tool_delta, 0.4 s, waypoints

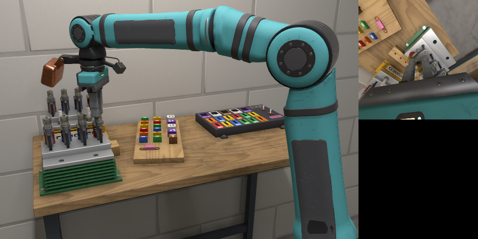R -237 340 976, 0 100 0, -15 0 -99, 18. Base. Camera 531, 0 35 94, 100 0 0

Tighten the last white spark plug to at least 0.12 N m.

R501501500501500625482 B500500500
